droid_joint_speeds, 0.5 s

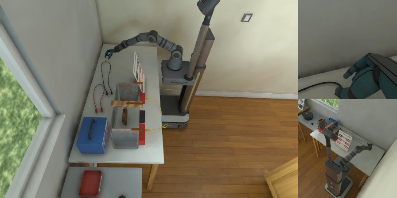R joints 13 58 -7 67 -85 -30 138, 721 -67 865, 40 68 -62, 85 -52 -2, 13, tips 13 21 104, 13 57 105, 5 37 62. Torso joints 492. Base. Camera 381 1341 1906, -5 -65 -76, -100 0 7

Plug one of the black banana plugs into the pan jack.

[-0.01, 0.04, -0.01, -0.07, -0.02, 0.02, 0.04, 0.84, 0.000, 0.000, 0.000, 0.000, 0.000, 0.000, 0.000, 0.000, 0.000, 0.000, 0.000, 0.000, 0.000]
